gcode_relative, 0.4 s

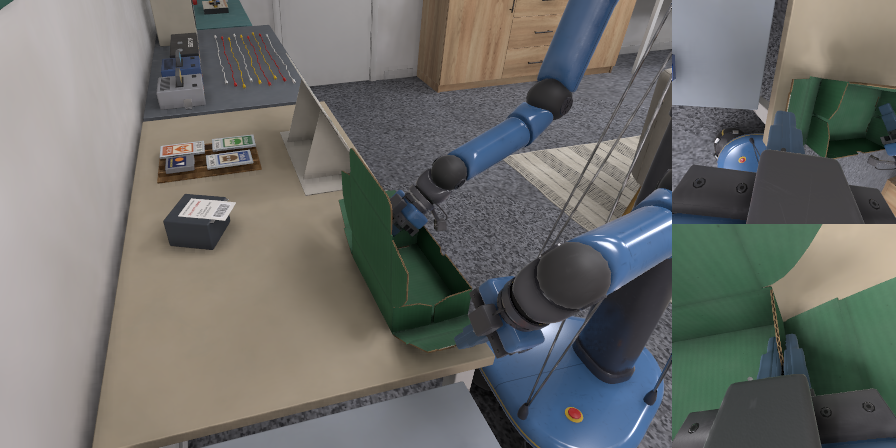R 622 -73 834, 75 4 -66, 4 -100 -1, 7. L 601 310 930, 24 -41 -88, 3 -90 43, 0. Base. Camera 902 725 1492, -19 -79 -58, -97 25 -1

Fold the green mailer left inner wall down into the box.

T1 G91 G1 X0.0 Y0.0 Z0.0 A0.0 B0.0 C0.0 S0.0
T2 G91 G1 X-0.9 Y0.8 Z-40.3 A0.0 B0.0 C0.0 S0.2
